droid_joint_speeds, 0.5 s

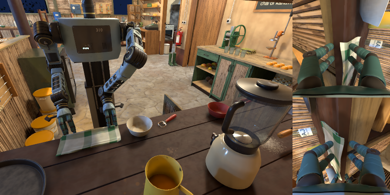R joints -43 5 -2 120 -160 20 -15, 381 -198 864, 84 17 -52, -53 0 -85, 36, tips 19 -26 131, 19 26 131, -19 27 131, -19 -26 131. L joints 75 -8 -146 100 -164 91 149, 395 15 855, 85 0 -53, 53 0 85, 35, tips 19 26 131, 19 -26 131, -19 -26 131, -19 26 131. Torso joints 808. Camera 1038 -49 1400, -80 33 -50, 37 93 2

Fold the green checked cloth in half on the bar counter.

[0.01, -0.04, 0.02, -0.01, 0.07, 0.02, -0.10, 0.68, 0.000, 0.000, 0.000, 0.000, 0.000, 0.000, 0.000, 0.000, 0.000, 0.000, 0.000, 0.000, -0.02, -0.01, -0.01, -0.03, 0.00, -0.01, 0.00, 0.68, 0.000, 0.000, 0.000, 0.000, 0.000, 0.000, 0.000, 0.000, 0.000, 0.000, 0.000, 0.000, 0.001]
